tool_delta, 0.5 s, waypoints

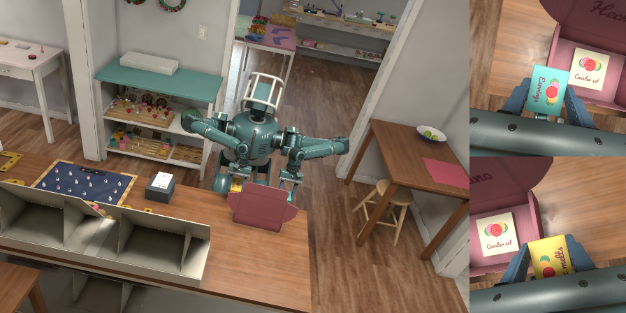R 181 1111 1231, -4 92 -38, -99 1 13, 54. L 429 1093 1212, -6 94 -35, -99 -1 15, 53. Base. Camera 1233, 9 59 80, 99 -16 0

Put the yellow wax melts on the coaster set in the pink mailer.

R500500500500500500490 L501500500500500499490 B494558494
